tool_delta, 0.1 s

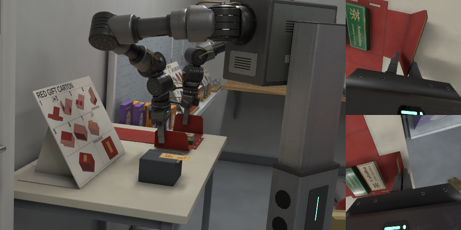R 87 458 2169, -8 100 -2, 22 3 98, 2. L -5 458 1849, 11 98 17, -22 19 -96, 25. Base. Camera 506, 1 20 98, 100 -7 0

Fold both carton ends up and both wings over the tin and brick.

R500500500500500500498 L501499500500500500475 B500500500
